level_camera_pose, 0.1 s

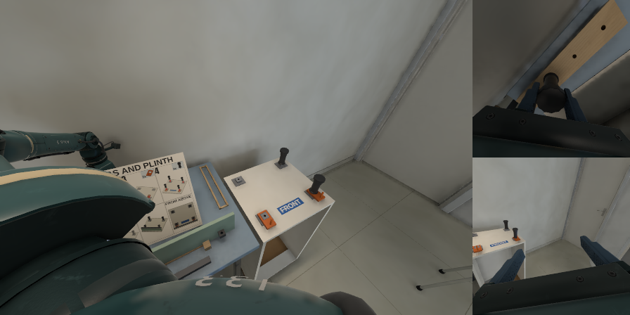R 474 266 -137, 33 12 94, 89 -38 -26, 110. L -524 507 460, 1 100 1, 85 0 -52, 46. Base. Head 33 39. Camera 1333, 0 63 78, 100 0 0
R619567216533512594589462474110 L369627365501600501585500448046 B500500500 E500500

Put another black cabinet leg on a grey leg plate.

L369620365501600501585500448036
